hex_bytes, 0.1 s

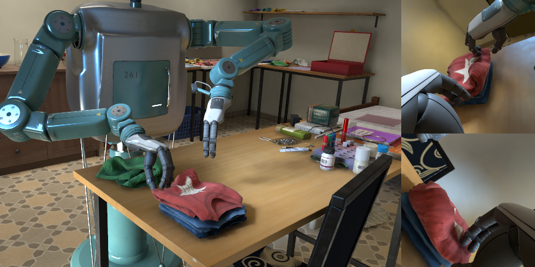R -82 376 840, 19 84 -50, 68 -48 -55, 29, tips 15 25 124, 21 69 126, 4 69 125. L 43 328 997, 0 100 0, 14 0 99, 80, tips 15 1 125, 21 -94 126, 4 -94 125. Base. Camera 440, 1 28 96, 100 -4 0

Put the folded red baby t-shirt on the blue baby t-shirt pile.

7F77DB7DE83483B7F59E27FF7EE80080181A80080080D7FF80080080080080080029C800800800800800800800800800800800800
